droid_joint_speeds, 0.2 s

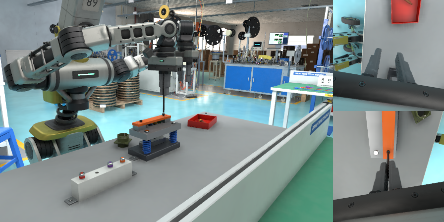R joints 114 -9 -92 54 -67 99 -39, 455 93 1000, 0 0 -100, -97 -23 0, 5. L joints 133 64 -106 105 -66 107 -48, 375 310 1021, 0 0 -100, 100 -1 0, 30. Torso joints 285. Base. Camera 1032 -566 1143, -63 74 -24, 75 66 2

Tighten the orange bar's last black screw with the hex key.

[-0.04, 0.05, 0.06, 0.10, -0.05, 0.01, -2.18, 1.00, -0.01, 0.01, 0.00, 0.01, -0.01, -0.01, 0.00, 0.73, 0.005, 0.000, 0.000, 0.00]
